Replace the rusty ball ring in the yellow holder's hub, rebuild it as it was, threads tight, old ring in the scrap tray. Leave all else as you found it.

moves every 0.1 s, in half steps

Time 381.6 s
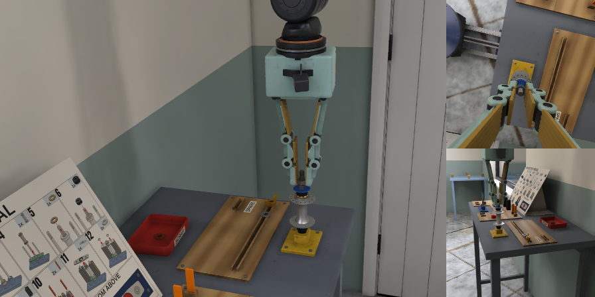C522 R531614491500600500406500534016e603444453

R500500500500584500500
R500500500500584500500
R500500500500584500500
R500500500500584502500
R500500500500584502500
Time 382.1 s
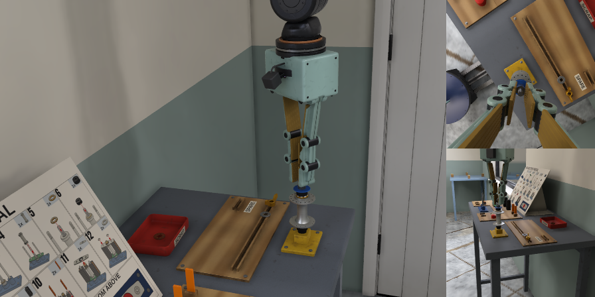C522 R531614491500600500450500587016e603444454

R500500500500584500500
R500500500500584500500
R500500500500584500500
R500500500500584500500
R500500500498584500500
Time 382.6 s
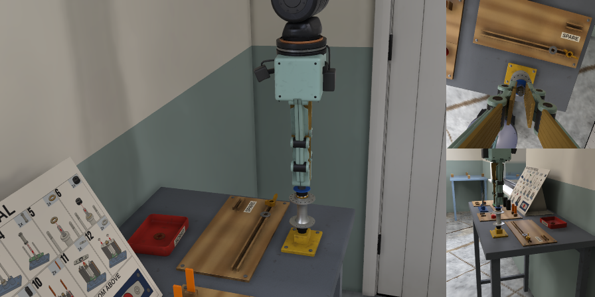C522 R531614491500600500533499595016e603444453

R500500500498584500500
R500500500500584500500
R500500500500584500500
R500500500500584500500
R500500500500582500500
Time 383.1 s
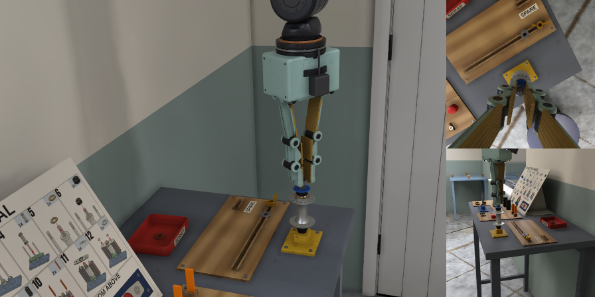C522 R531614491500600500589500545016e603444454

R500500500500584500500
R500500500500584500500
R500500500500584500500
R500500500500584500500
R500500500500584500500
